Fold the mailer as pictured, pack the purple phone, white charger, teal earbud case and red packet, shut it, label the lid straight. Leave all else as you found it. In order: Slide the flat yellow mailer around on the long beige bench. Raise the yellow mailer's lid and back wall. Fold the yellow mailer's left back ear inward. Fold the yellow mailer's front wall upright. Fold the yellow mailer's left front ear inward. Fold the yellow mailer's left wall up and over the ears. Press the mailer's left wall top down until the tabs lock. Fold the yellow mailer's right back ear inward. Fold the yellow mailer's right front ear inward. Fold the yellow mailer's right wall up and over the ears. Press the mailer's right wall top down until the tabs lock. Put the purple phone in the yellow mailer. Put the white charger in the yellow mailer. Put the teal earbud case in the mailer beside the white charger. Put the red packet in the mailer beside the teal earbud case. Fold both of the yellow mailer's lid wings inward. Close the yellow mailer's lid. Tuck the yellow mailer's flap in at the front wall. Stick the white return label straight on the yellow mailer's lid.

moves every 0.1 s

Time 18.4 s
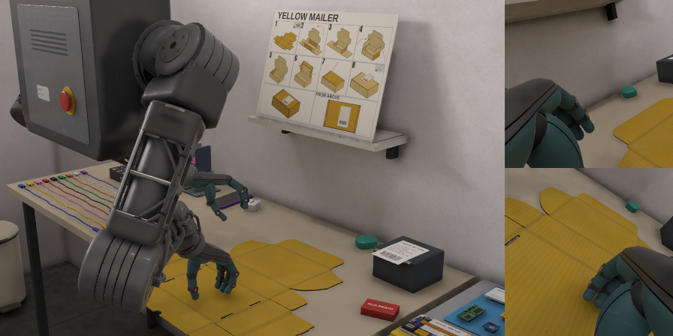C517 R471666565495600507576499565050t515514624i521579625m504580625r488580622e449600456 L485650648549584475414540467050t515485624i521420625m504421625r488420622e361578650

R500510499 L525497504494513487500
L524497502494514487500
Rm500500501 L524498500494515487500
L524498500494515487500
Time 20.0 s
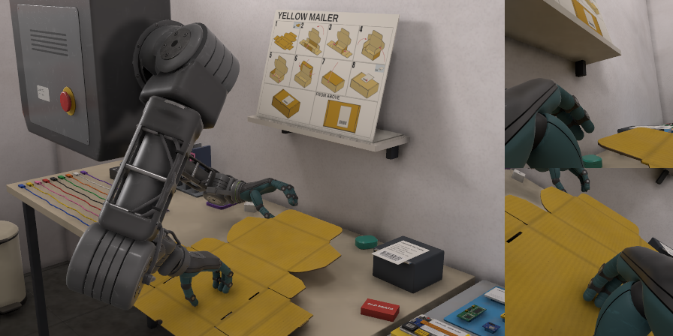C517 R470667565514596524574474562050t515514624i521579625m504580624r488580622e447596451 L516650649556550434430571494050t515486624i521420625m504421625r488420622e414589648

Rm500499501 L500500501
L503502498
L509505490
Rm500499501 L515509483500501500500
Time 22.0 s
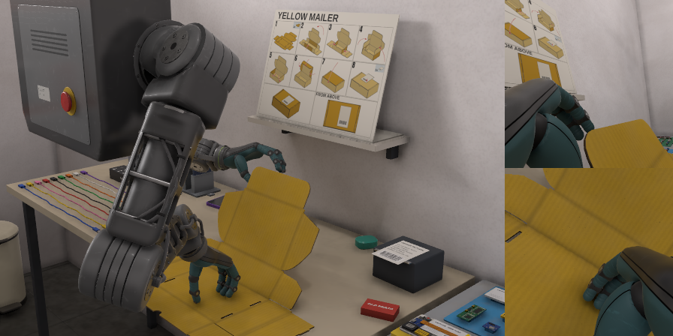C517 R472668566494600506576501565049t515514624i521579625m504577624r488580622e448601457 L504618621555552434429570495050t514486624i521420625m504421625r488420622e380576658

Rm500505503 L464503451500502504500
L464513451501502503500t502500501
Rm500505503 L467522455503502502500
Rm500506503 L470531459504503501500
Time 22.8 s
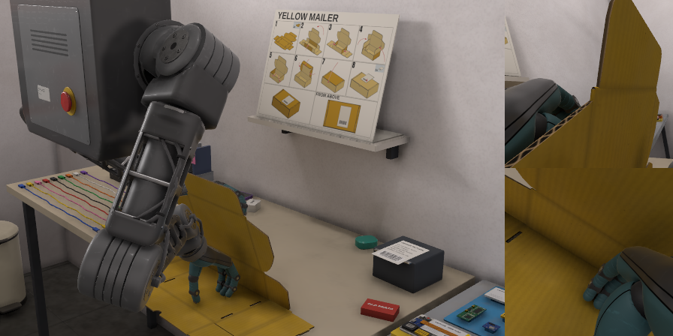C517 R472668566494600506576501565049t515514624i521579625m504578625r488580622e448601457 L480636591550560437426567505048t516484625i521420625m504421625r488420622e365582649

Rm499507502 L483527484505501498500t500502499
L490515492503500499500t500503499
Rm499507503 Lt500505500
Lt501508500
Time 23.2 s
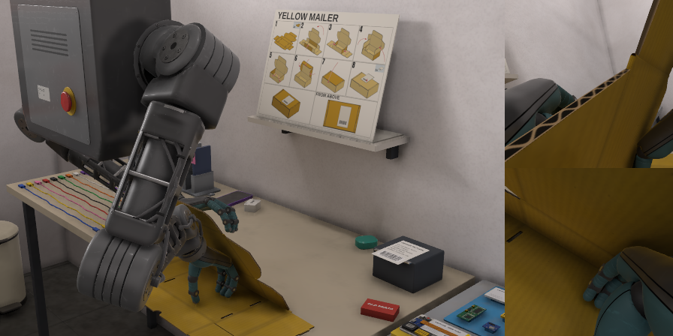C517 R471668566494600506576501564050t515514624i521579625m504579625r488580622e448601457 L476643587551562440428569509044t515480624i521420625m504421625r488420622e363585645

Rm500507503 Lt501509500
Lt501510500
Lt501511500
L499503501t501501501i500505500m500505500r500505500
L502509514498500502500t500491501i500512500m500512500r500512500
Rm500508504 L507515530497500504500t500490501i500512500m500512500r500512500
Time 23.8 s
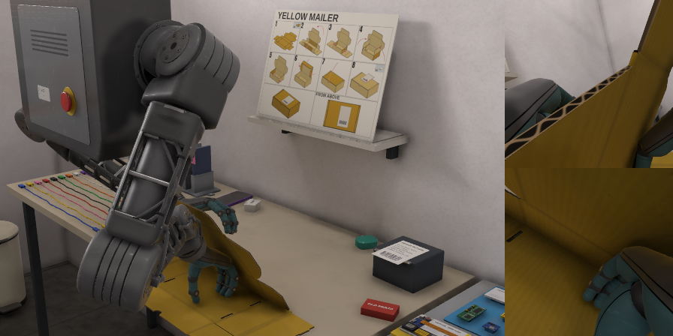C517 R471668566494600506576500564050t515514624i521579625m504579625r488580622e448601457 L476644588550562439427568509037t515478624i521426625m504426625r488426622e364585646

L509519541497500504500t500489500i500512500m500512500r500512500
L505521541497500504500t501497499i500502500m500501500r500506500
L496524537499500504500t501487496i500507498m500504499r500505500
L490524534500500503500t502478492i500513496m500507498r500502500
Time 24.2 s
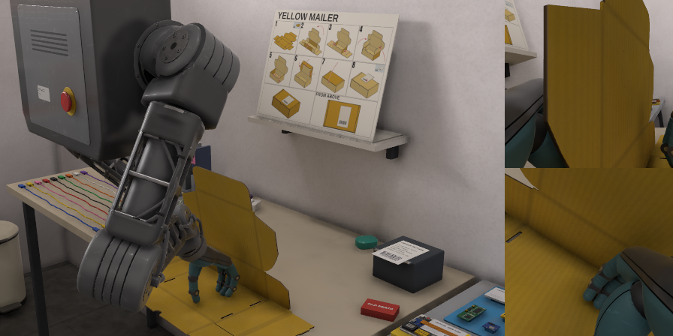C517 R472667566494600506576501564049t515514624i521579625m504578626r488580622e448601457 L478652604546563437423564507016t515467623i521436625m504435625r488437622e369584650

Rm499509502 L483521530501500502500t503474490i499516495m500509497
L478515527502500502500t502484493
Rm499510502 L473510523503500502500t501494498i500507498m500503499
Rm500510502 L470506520t499520507i501495503m500495503
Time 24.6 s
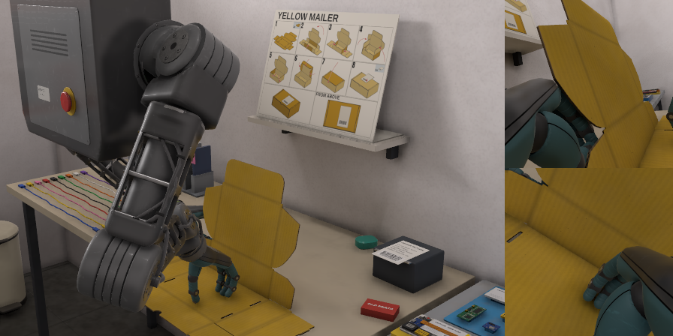C517 R471668566494600506576501564050t515514624i521579625m504579625r488580622e448601457 L470659615544565438421561508000t515451619i520443623m504444622r488438622e368582651

L469504515503500500500t499524507i501495502m500495503
L468503510504500499500t500524506
L469502498506500498500t501514502i500499500
L470501486508500497500t501501500
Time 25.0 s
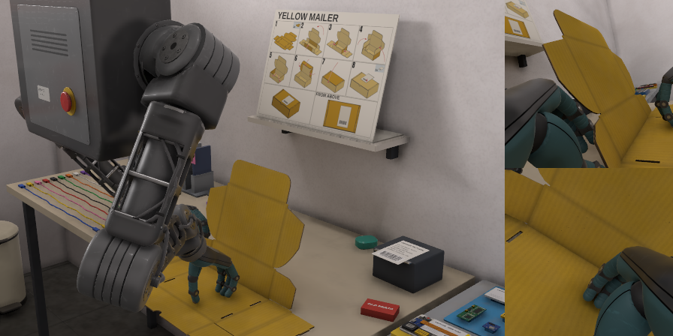C517 R471668566494600506576501564050t515514624i521579625m504579625r488580622e448601457 L458661619545568442422561512024t515477626i521437626m504439625r488438622e361577651

L477500474511501495500t500493499
L484500468514501494500t500491499
L499497467515501493500t500494499i500501500
L510495468516502493500
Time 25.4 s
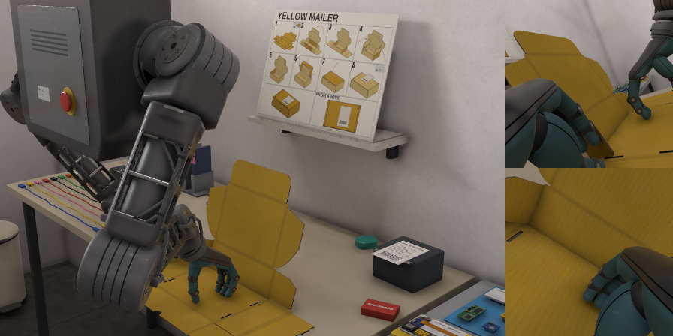C517 R471668566494600506576501564050t515514624i521579625m504580625r488580622e448601457 L451661609550574454427564523015t515469625i521439625m504439625r488438622e354574648

Rm500509503 L521495472515502494500
L526499475513501496500
L529503480511501498500
L530507485509501499500
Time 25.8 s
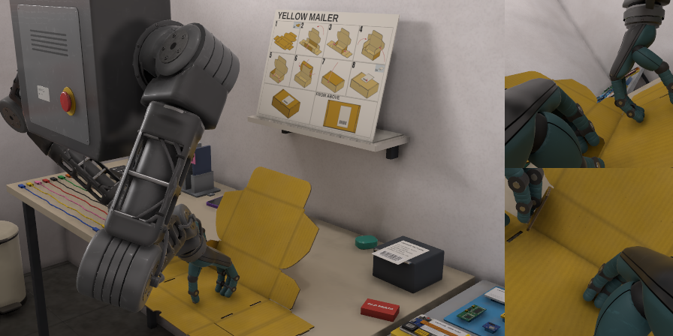C517 R471668566494600506576501564050t515514624i521579625m504580625r488580622e448601457 L461660599554577467432563536014t515468625i521439625m504439625r488438622e355579645

L530510492509501499500
L529512496508501499500
L520508498
hold
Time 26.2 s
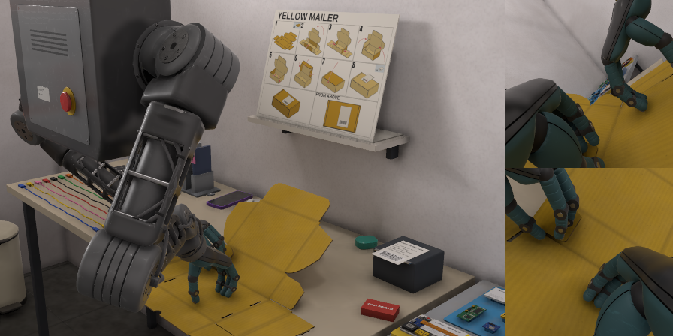C517 R472668566494600506576501564050t515514624i521579625m504580625r488580622e448601457 L472664596555579475433560544014t515468625i521439625m504439625r488439621e362587643

hold
R499505498t500495500i500505500m500514502r500505500 L497500499r500498500
R498499497t500483500i500517500m500526501r500517500 L484494490501501500500
R498492497499501502500t501479500i500523500m501541497r500523500 L468488479503502499500
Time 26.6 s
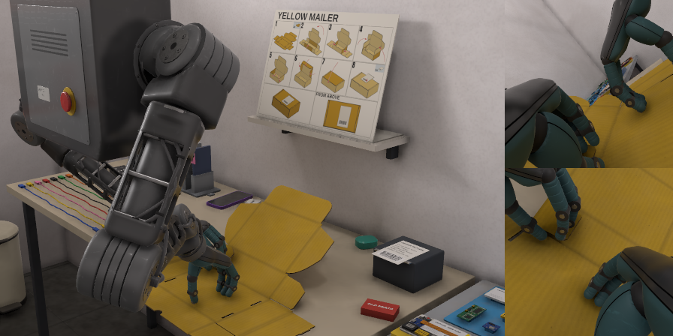C517 R471667565494600505576501564064t515508625i521586626m504587626r488587622e448601457 L470663595555580475433560544014t515468625i521439625m504439625r488437621e360586643

R500490500497501505500t500481499m501539494 L459489472507504496500
R502490502493501510500t500489498m500508497r500509499e510509510 L461494470511506493500r500501500
R505491503490500513500i500503499m499489502r500505500e521516516 L465498471515507491500
R505492503489500514500m499486503r500503500e527518519 L467500472516508491500
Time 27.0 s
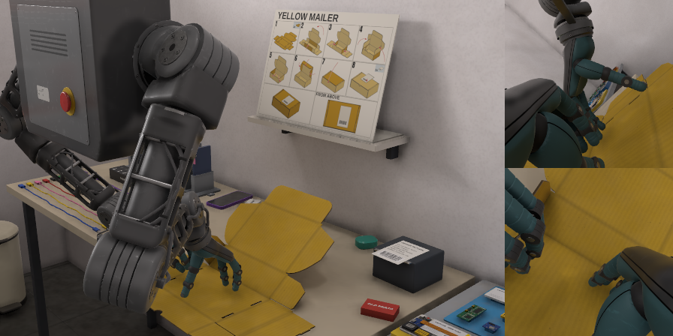C517 R471664565485599500577512563096t515489623i521603625m504618623r487605622e451603460 L456660586559578480440559554014t515468625i521439625m504439625r488438621e348581637

R503493503488500514500i500502499m500492501e527517521 L466502471516508491500
R503494503488500514500t500499500m500497500e527515523 L465502471516509491500
R505493504489500514500e527514524 L465503470514508492500
R505494503489500514500e527513524 L465506469512506493500
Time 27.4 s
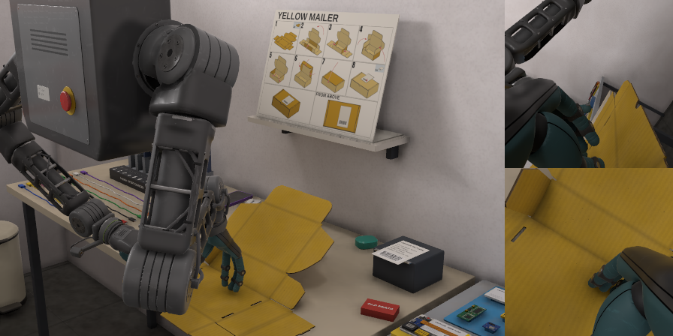C517 R472660566464592483571539558096t515487623i521602625m504607625r487607622e462610468 L441660574568573491456550574014t515468625i521439625m504439625r488438621e339578630

R504494503489500515500e526512525 L465512467508504495500
R504494503489500515500e526509525 L466520466
R504494503489500514500e525507525 L473532474
R505495503489500513500e524505524 L482541483500500500500
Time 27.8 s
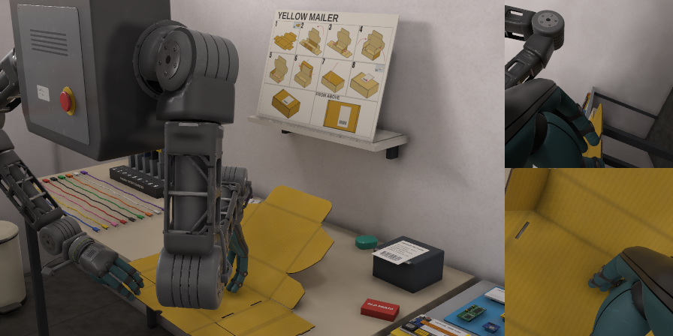C517 R473657567446579471561560551096t515488623i521602626m504607625r487607622e473613478 L428668561571570494461547579014t515468625i521439625m504439625r488438621e334579619

R503499502490500512500e520504519 L493548495
R502502502493500509500e516502514 L500547502
R500508500496500505500e514500505 L509530509
R498512499e509499499 L514507511
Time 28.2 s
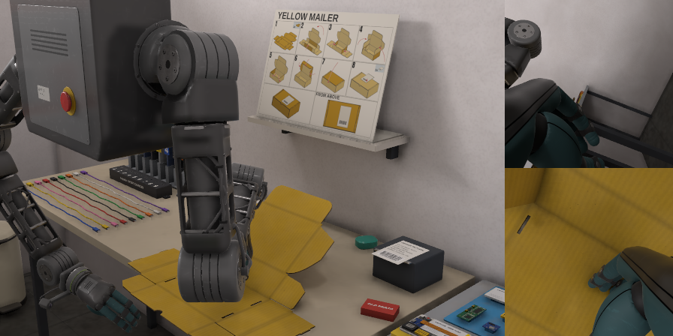C517 R473657567437568463553573544096t515488623i521602626m504607625r487607622e480614483 L427685561571570494461547579014t515468625i521439625m504439625r488438621e339589612

R498511499 L514485507498499501500
Rm500503500 L508472499496497502500
Rm500506500r500507499 L507464494493496503500
Rm500508500r500508498 L513463494490495504500
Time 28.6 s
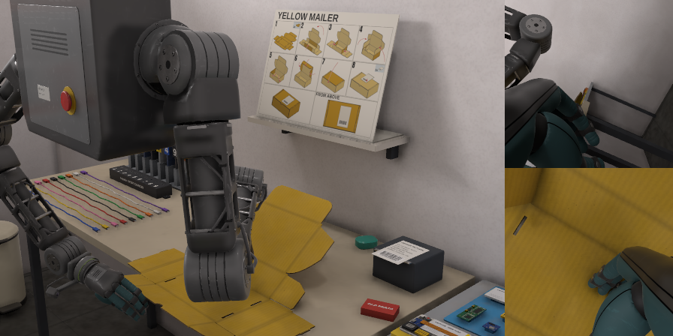C517 R474659568438570464554571544096t515488623i521602626m504601626r488601623e481614483 L431676562570571493457549576014t515468625i521439625m504439625r488441621e338585616

Rm500508499r500509498 L520466498487495506500r499497501
Rm500509499r500510497 L523470500484494507500r499495502
Rm500510499r500511497 L525475504483494508500r498494502
Rm500511499r500512497 L525480506483493509500r498494502
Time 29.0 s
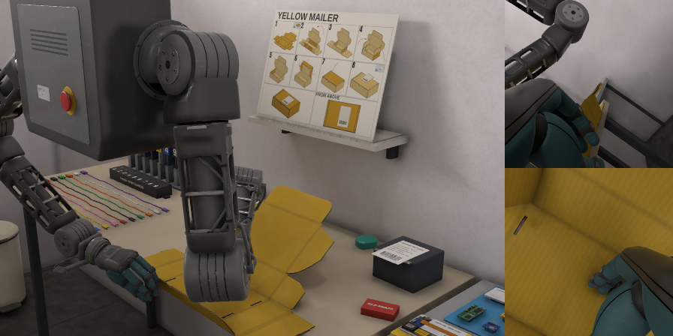C517 R474658568438570464555571544096t515488623i521602626m504602626r487602622e481614483 L439665561564575483447558562014t515468625i521439625m504439625r488441621e338583621

Rm500512499r500513497 L523485507483493510500r498494501
R496507496m500513499r500513496 L520489507483493511500r499494501
R494510494504500498500m501513498r500514496 L519493509483494511500
R492513492509500492500m501513498r500514495 L519496511484495511500
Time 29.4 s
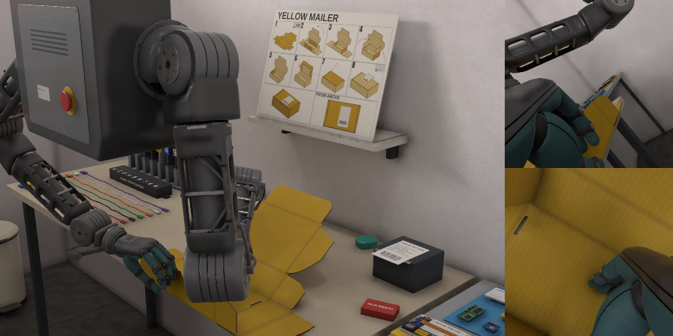C517 R473659568440572465556569545096t515488623i521602626m504602626r487602623e481614482 L446660563554579471434561543014t515468625i521439625m504439625r487438622e342584626

R489515490512500488500m501515498r501516495 L513499509489497508500
R489516490512499487500
R489517490513499487500m500517497r500517494 L502500502
R489518490512499488500m500517497r500517494
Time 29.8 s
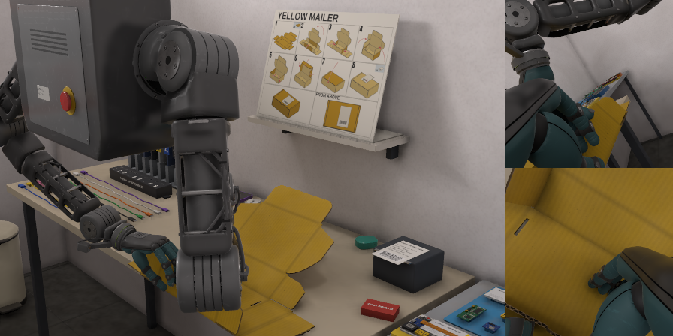C517 R471661565458589480569546556096t515488623i521602626m504602625r488605622e478611469 L449660565549579464428560535014t515468625i521439625m504439625r487437621e346585630

R492516493508499494500m500518497
Rm501518497r499509496
Rr499494502
Rm501518498r500488504 Lr500497502
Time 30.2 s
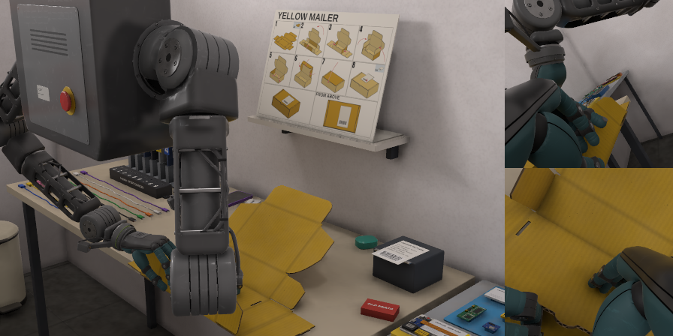C517 R470663564467594488573534560096t515487623i521602626m503604624r487618617e477609464 L449660565549579465428560535014t515468625i521439625m504439625r487438621e346585630

Rm502519498r500489504
L496501506
Rm502520497 L485503514501499499500
Rm502521497 L474504521
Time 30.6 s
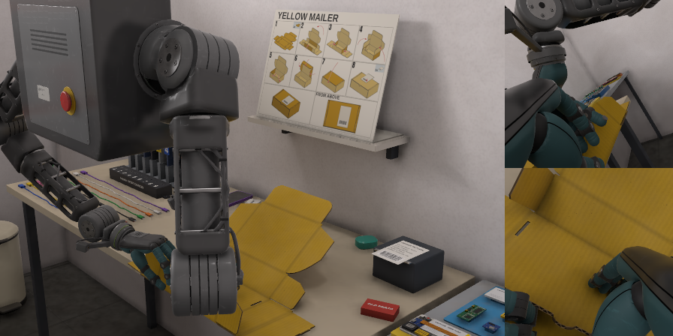C517 R470663564467593488573534560096t515488623i521602625m504603625r487608621e477609464 L447660566550579465429561535014t515468625i521439625m504439625r488435623e344583630

L467505525502499499500
L468504525502499498500r499501499
Rm502521496 L468504524502499498500r499502499
Rm502522496 L470503525500498498500r499502499e494480511
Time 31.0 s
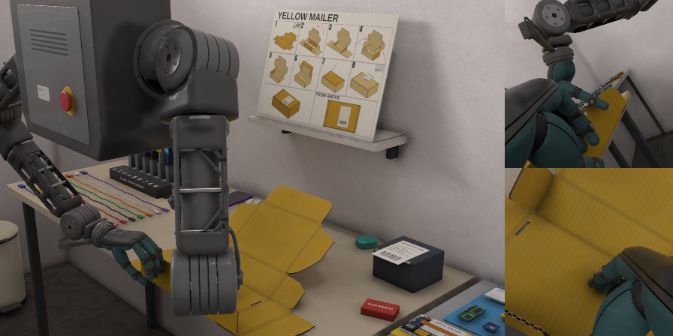C517 R470663564467593488573534560096t515487623i521602625m504604625r487608621e477609464 L435662575553579467430562535014t515468625i521439625m504439625r487436622e339575633

L473502529498498500500r500502499e497480514
L479501533497498501500
L486500533497499503500
Rt500502501 L498499531497501505500r500501500
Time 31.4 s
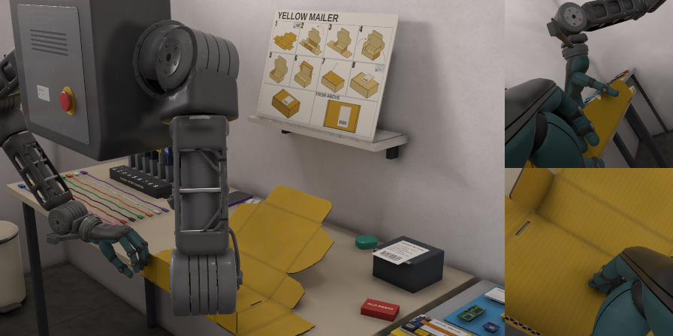C517 R470663564467594488573534560096t515487623i521602625m504604625r487608621e477609464 L426662587552578466428562532014t515468625i521439625m504439625r487438621e339568639

Rm502522496 L515499528497503508500
L529498522497506510500
Rm502522495 L537498513498508511500
R498512498497499504500t500502501m502522495 L539498503498510511500
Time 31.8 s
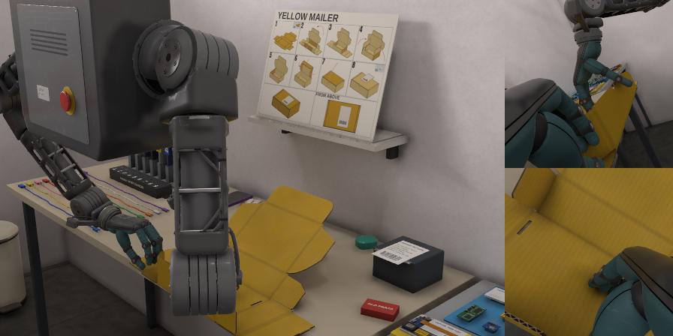C517 R470663564467594488573534560096t515487623i521602625m504605625r487608621e477609464 L434662595540582460423554535014t515468625i521439625m504439625r488440621e345567646

L539498491498512510500r500498501
L534498483499513509500
L526499476499512507500
Rt500503501 L517500470499511506500i500497501
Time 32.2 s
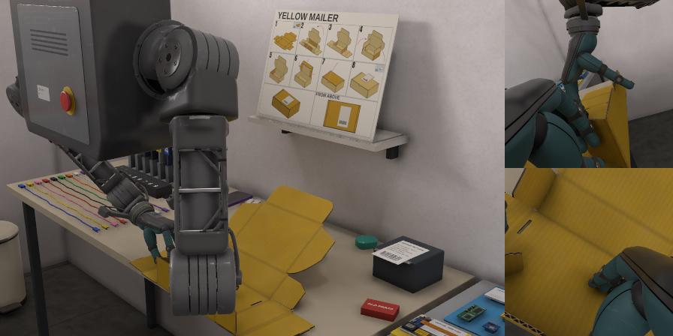C517 R469663564467594488573533559096t515487623i521602625m504606625r487608621e476609464 L447661589522586453424546547013t515468625i521441625m504439625r488438622e359572652

L509501467498510505500i500496501
L505501472499507503500
Rm502521495 L501501485i500497500
Rt500504501
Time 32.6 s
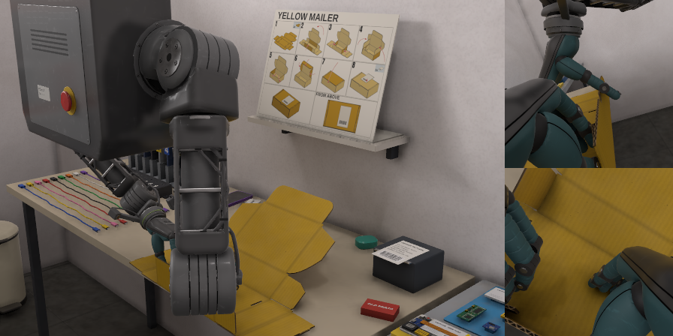C517 R469663564467594488573533559096t515486622i521602625m504606625r487608621e476609464 L450662580514586451427543554013t515468625i520442624m504439625r488438622e367576655

L497500495499501501500i501494502
L495498502498498500500
Rt500506502m503520496 L489494517497493498500i502493502
L481491528496487497500
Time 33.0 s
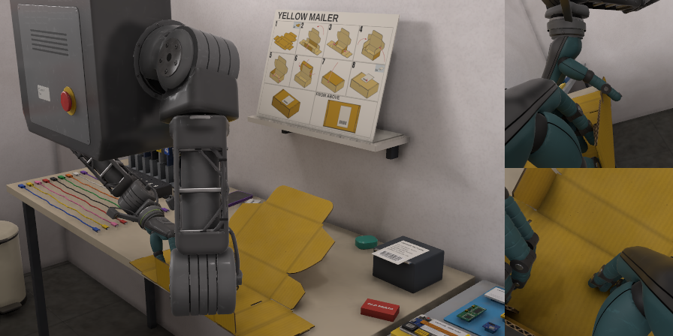C517 R469663564467594488573533559096t516487623i521602625m505606625r487608621e476609464 L449661581516585450426544551015t515468625i521436626m504439625r488438622e364575654

L476491530495485496500
L474493523493485496500t500510500i500489500m500490500r500491500
Rt499505501m502519496 L473496517491485495500t500522500i501475498m500480500r500480500
L474497519490485495500t500532500i501466498m500475501r500472500
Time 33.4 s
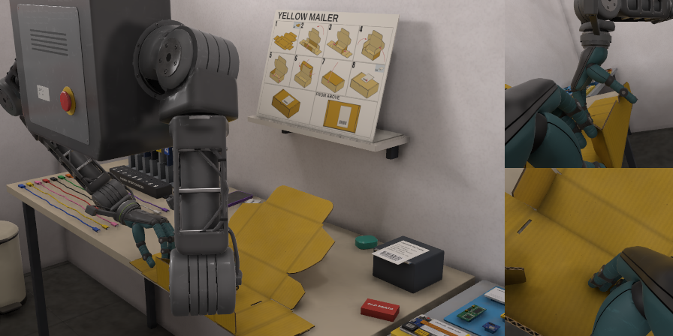C517 R469663564467594488573534559096t516488623i521602625m504606625r487608621e476609464 L439658591531579447420552530037t515478625i522423626m504429626r488429622e349568648

Rt499504501 L477498525489485495500i500465494m500475499r500479500
L481498533488486495500t500514499i499487498m500484499r500484499
Rt499502501 L483499538487487495500i498503501r500492499
Rm502518497 L484499540487487496500i499510503
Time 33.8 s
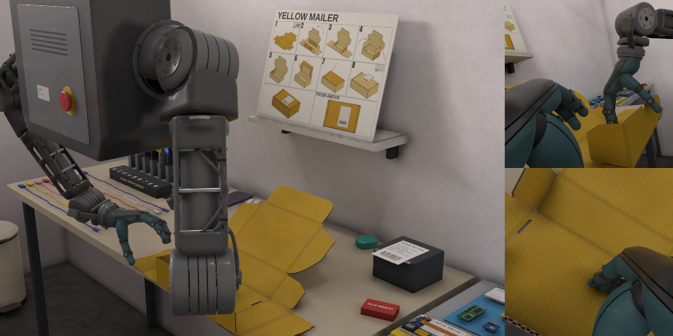C517 R469663564467594488573533559096t515489623i521602625m504606625r487608621e476609464 L432656603547567442420560505086t515502624i522397623m504404625r488404622e345565646

Rt499502500 L484501539487488496500
L484507537489490497500
L482519534492493498500
L486528528495496499500
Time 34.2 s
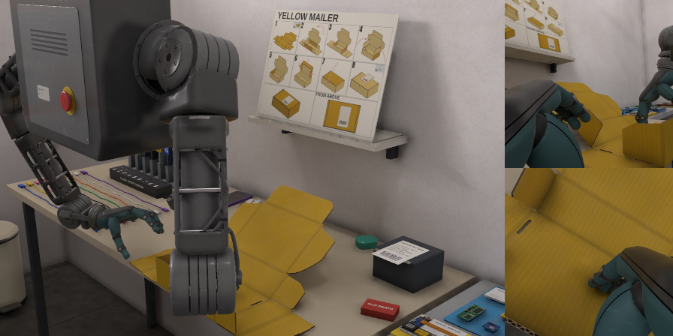C517 R470663564467594488573533559096t515489623i521602625m504606625r487608621e476609464 L426659617558556440423562484084t515502624i521403625m504404625r488403621e345568644

Rt499502501 L496534516
Rt499503501 L505529507
L506517502
Rm501518497
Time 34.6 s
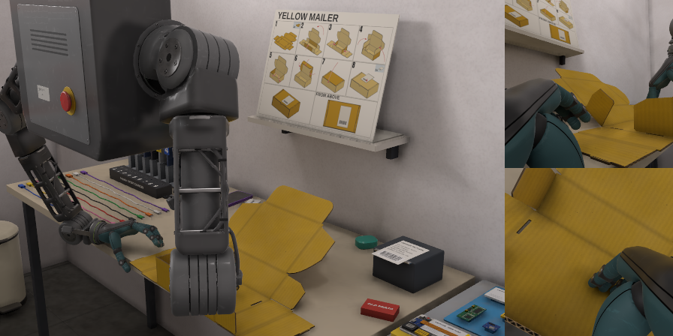C517 R470663564467594488573533559096t515489623i521602625m505606625r487608621e476609464 L426670621559554440424562482084t516503624i521403625m504404625r488403621e349579640

hold
Rt499503500
hold
Rt500502500
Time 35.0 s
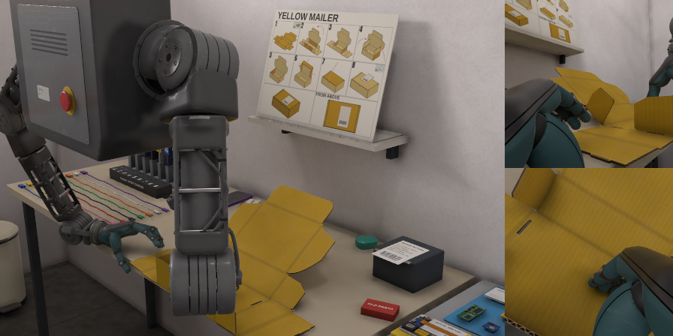C517 R470663564467594488573533559096t515491623i521602625m504606625r487608621e476609464 L426670621559554440424562482084t516503624i521403625m504404625r488403621e349579640

L500499502t498500500
Rt500501500 L500499503
Lt498499500
hold
L500500502
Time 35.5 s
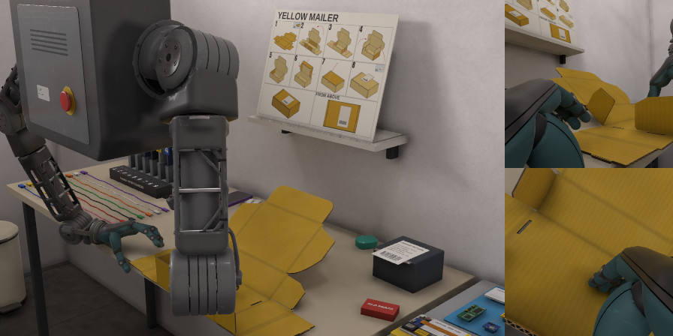C517 R470663564467594488573533560096t516491623i521603625m504606625r487608621e476609464 L426670622559554440424562482085t516503624i521403625m504404625r488403621e349579640

hold
hold
L511498494
L522493487499502500500t498503500i500496500m500494500r500495500
L527482488495503501500t498508499i500492499m500490500r500493500
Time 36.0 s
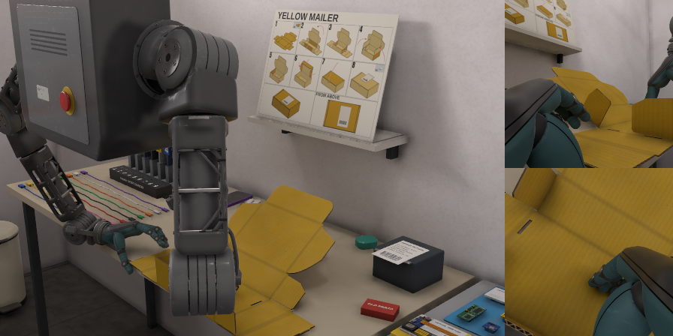C517 R469663564467594488573533560096t515491623i521603625m504606625r487608621e477609464 L430669618558554439423561482094t516509623i521400625m504400625r487400622e349579640

L525471497492503502500t498507498r500494500
L522469505489502504500t497502499i500496499r500495500
L520475508487500507500t496497500
L519484507485499511500t496495501i500499500r500498500
